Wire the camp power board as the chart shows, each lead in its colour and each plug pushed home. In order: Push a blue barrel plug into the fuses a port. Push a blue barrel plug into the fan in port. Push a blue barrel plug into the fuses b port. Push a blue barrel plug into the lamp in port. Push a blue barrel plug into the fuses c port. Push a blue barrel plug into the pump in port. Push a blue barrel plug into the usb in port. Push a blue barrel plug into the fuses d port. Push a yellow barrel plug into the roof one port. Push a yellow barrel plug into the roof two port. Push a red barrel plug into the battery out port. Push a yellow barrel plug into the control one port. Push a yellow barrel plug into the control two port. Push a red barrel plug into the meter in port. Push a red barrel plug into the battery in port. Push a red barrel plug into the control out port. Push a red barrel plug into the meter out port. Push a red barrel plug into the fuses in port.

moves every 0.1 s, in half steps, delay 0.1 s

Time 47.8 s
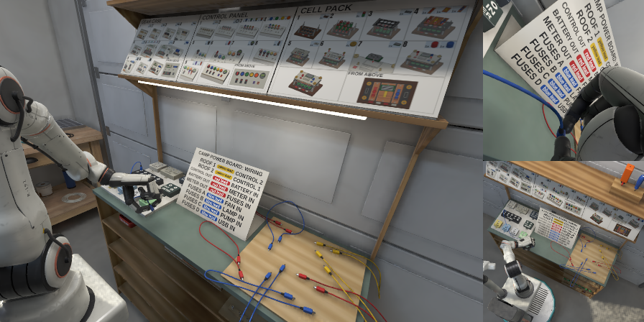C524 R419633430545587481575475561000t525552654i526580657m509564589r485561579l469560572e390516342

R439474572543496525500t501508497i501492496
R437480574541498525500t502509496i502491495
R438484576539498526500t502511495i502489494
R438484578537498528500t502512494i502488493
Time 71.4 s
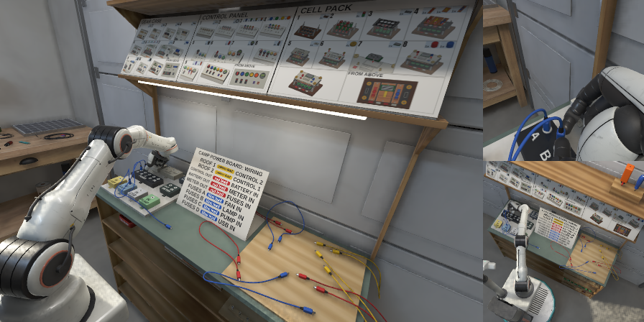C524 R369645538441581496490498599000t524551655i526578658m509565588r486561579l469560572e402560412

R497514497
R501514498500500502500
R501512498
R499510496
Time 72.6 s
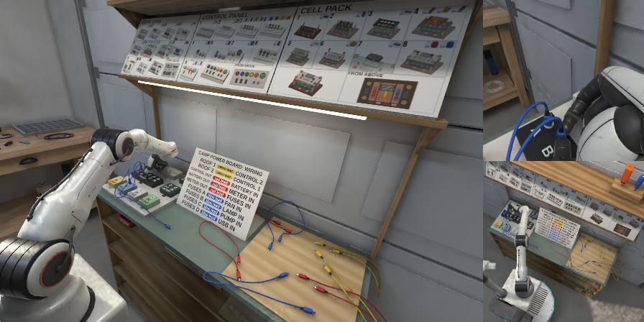C524 R368649538440580496491498600000t524550654i526578657m509564589r486561579l469560572e402562413

R497522495
R497518495
hold
R497508495
R497500495
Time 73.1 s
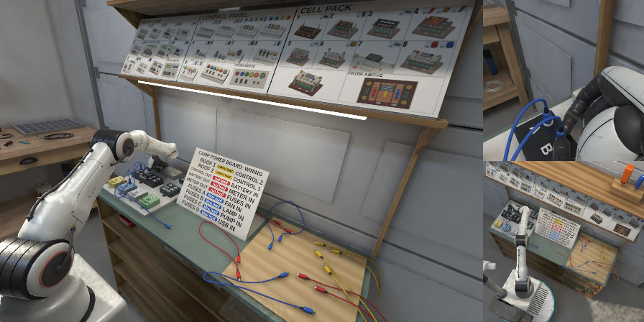C524 R368651538440580496491498600000t525550654i526578657m509564589r486561579l469560572e402563414

hold
R497500495
hold
hold
R499498494t501509496i502492496
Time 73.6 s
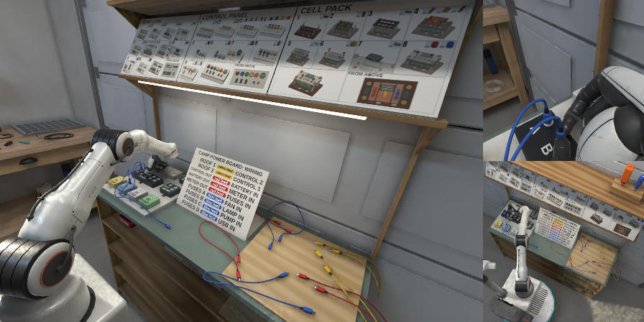C524 R368651538440580496491498600000t524550654i526578657m509564589r486561579l469560572e402563414

Rt501500500i500499500
R501498496t500499500i500501500
Rt500498500i499501500
R503498497t500498500i500502500
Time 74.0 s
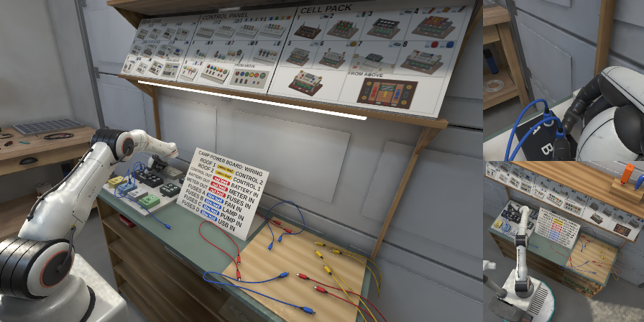C524 R368650538440580496491498600001t524549654i526580657m509564589r486561579l469560572e402563414

R507492496t500497500i499502500
R524476497502504500500t500494500i499510499m500499506r500498505l501498505
R539452499506506501500t500496500i499510498m500499508l500498505
R540422497515504505500t500499500i499506499m500500508r500497510l501497508
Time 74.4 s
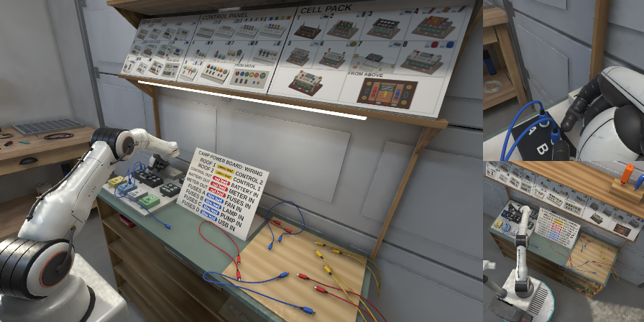C524 R372647538440580497492497600009t524545654i525586657m509563593r486560582l469558574e403561413

R534404494522502507500i500501500m499500509r500499506l500499505
R524410490527502510500i500498500m499499508r500500505l500501504
R517428484530502514500i500498500r500500503l501500502
R516446474528504514500r500500503l501500502
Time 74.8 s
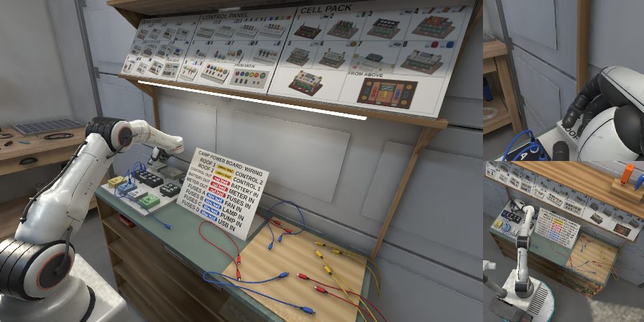C524 R378629538435575513495479598010t524545654i525590656m509562603r486558590l469557581e406551406

R520454463525508513500r500500503
R522470452523512511500i500499500m500501501r500499502l500499502
R526484443520516508500
R524498437517518504500r500499501
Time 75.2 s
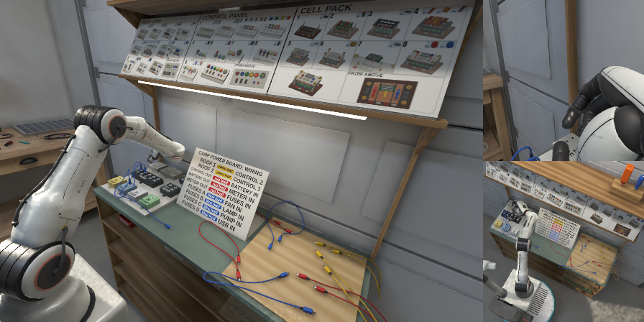C524 R383620531432565532506461592009t524545654i525589657m509562604r486558593l469556583e407541396

R521506438515520503500m500500501l501500501
R519512438514522499500
R519512438513524495500
R518510436510524490500
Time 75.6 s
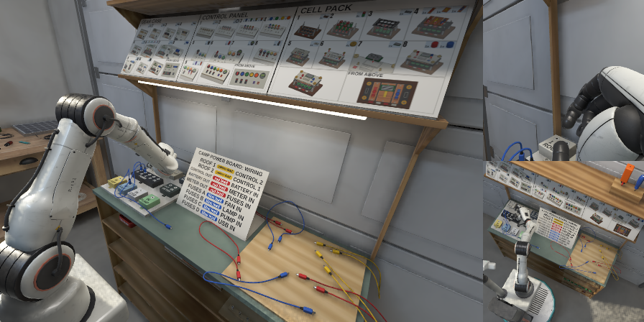C524 R389620519439560552521449584009t524545654i525589657m509561605r486557594l470556585e406533386

R517510439509526486500
R517510441506526482500
R515512439503526479500
R513510442503524477500
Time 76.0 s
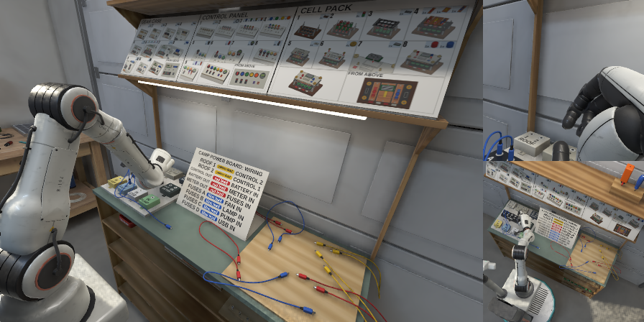C524 R395623507459562567531441574009t524545654i525589657m509561605r486557594l470556585e401526376

R513510442502524475500
R516510443500524471500
R514510443495524470500
R514508445493524471500
